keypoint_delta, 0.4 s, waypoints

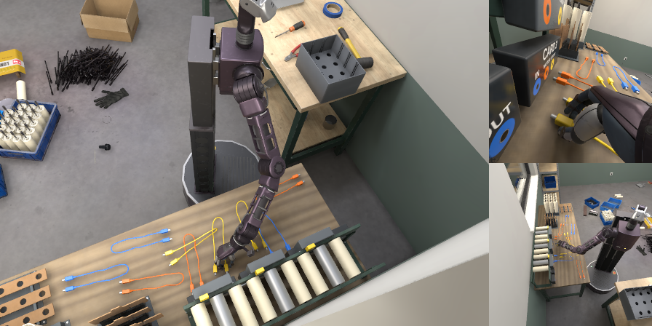R 39 1467 333, 8 90 -43, -98 0 -18, 21, tips 13 22 105, 19 57 105, 5 55 104, -8 34 56, -18 33 50. Base. Camera 2232, 7 87 49, 100 -8 0

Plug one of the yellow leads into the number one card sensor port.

R500501500495499499506499501t500506500i500496500m501496501r500500500l500500500 B500500500
